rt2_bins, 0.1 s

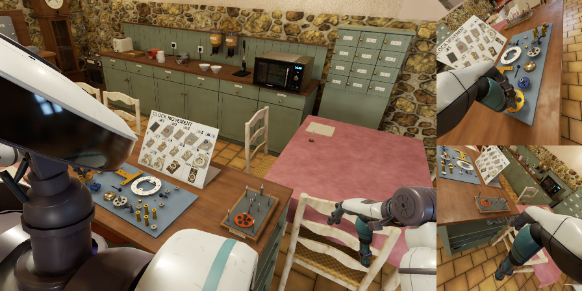R 495 -455 251, 0 0 -100, 87 50 -1, 119, tips 21 -14 152, 30 130 154, 6 130 155. L 667 639 90, 1 1 -100, -48 88 1, 1, tips 21 -46 153, 34 -67 155, 9 -68 154. Base. Camera -108 -245 837, 83 25 -50, 30 -95 3

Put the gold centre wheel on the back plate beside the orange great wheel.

0 128 128 128 128 128 128 0 128 128 128 128 128 128 128 128 128 129 117 140 128 129 126 255 128 128 128 128 128 128 128 128 128 128 128 128
